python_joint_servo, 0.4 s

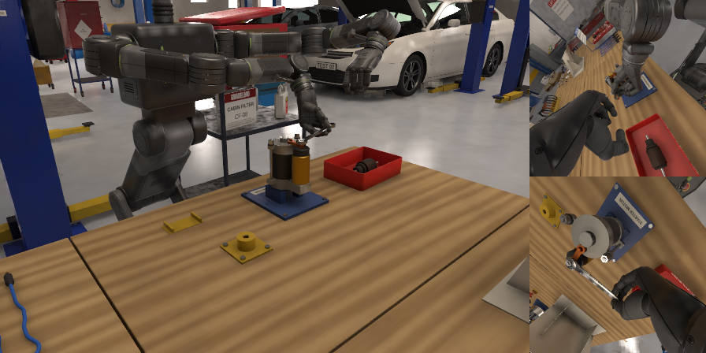R joints 84 -21 -92 65 -136 94 86, 521 165 1008, 97 -11 -22, -23 -12 -96, 0, tips 16 44 123, 24 60 125, 7 57 124, -11 43 56, -22 42 51. L joints 91 49 -76 62 120 -94 -75, 520 313 1073, 0 0 -100, 5 100 0, 15, tips 17 -26 107, 17 -68 108, 6 -43 74, -10 -40 66, -21 -39 60. Torso joints 324. Base. Camera 1147 -740 1312, -64 66 -39, 72 69 -2
right.servo_j([1.471, -0.359, -1.608, 1.130, -2.377, 1.644, 1.506])
right.gripper.move(0.000)
right.move_thumb(0.016, 0.044, 0.123)
right.move_index(0.024, 0.060, 0.125)
right.move_middle(0.007, 0.057, 0.124)
right.move_ring(-0.011, 0.043, 0.056)
right.move_little(-0.022, 0.042, 0.051)
left.servo_j([1.591, 0.857, -1.332, 1.090, 2.091, -1.639, -1.311])
left.gripper.move(0.015)
left.move_thumb(0.017, -0.026, 0.107)
left.move_index(0.017, -0.068, 0.108)
left.move_middle(0.006, -0.043, 0.074)
left.move_ring(-0.010, -0.040, 0.066)
left.move_little(-0.021, -0.039, 0.060)
torso.move(0.324)
base.move(0.000, 0.000, 0.000)

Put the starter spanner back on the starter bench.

right.servo_j([1.474, -0.319, -1.613, 1.218, -2.379, 1.640, 1.495])
right.move_thumb(0.015, 0.056, 0.118)
right.move_index(0.022, 0.051, 0.122)
right.move_middle(0.006, 0.051, 0.122)
right.move_ring(-0.011, 0.043, 0.055)
right.move_little(-0.021, 0.041, 0.052)
left.servo_j([1.591, 0.857, -1.331, 1.091, 2.091, -1.638, -1.310])
left.move_thumb(0.017, -0.025, 0.107)
left.move_ring(-0.010, -0.040, 0.065)
